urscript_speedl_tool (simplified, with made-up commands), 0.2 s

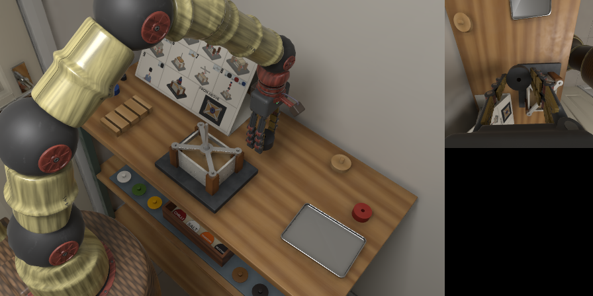R 136 903 764, 0 100 0, -66 1 -75, 56. Base. Camera 1081, 2 78 62, 100 -3 0

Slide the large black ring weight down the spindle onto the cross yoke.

speedl(in_tool([-0.165, 0.116, -0.136, 0.00, 0.00, 0.00]), a=5)
rq_move(165)
set_base([0.000, 0.000, 0.00])
